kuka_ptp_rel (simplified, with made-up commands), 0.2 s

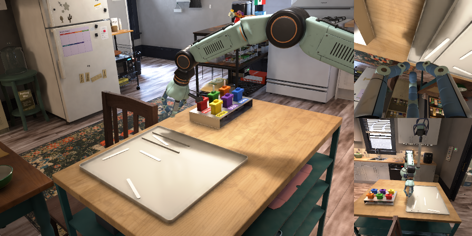R joints -8 56 53 -9 41 -63, 764 92 112, 43 -3 -90, 21 97 7, 16, tips 0 -16 147, 14 8 146, -14 8 146. Torso joints 306. Base. Camera -29 894 574, 63 -66 -40, -74 -67 -6

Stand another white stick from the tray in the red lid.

PTP_REL {A1 -1.19, A2 2.03, A3 -2.88, A4 -1.81, A5 1.59, A6 -16.41}
GRIP(16.5)
